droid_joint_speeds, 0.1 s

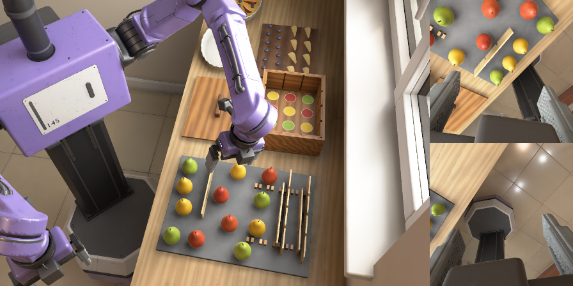R joints 154 4 11 75 21 -97 39, 553 -207 399, 0 0 -100, 0 -100 0, 94. L joints 145 28 28 85 2 -98 32, 513 233 318, -19 -13 -97, -30 -94 19, 94. Torso joints 811. Base. Camera 929 -111 1205, -45 33 -83, 60 80 -1

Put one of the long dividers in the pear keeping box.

[0.00, 0.00, 0.00, -0.01, 0.01, -0.02, 0.01, 0.00, -0.14, -0.26, -0.77, -0.04, 0.17, 0.78, -1.54, 0.00, -0.005, 0.000, 0.000, 0.00]
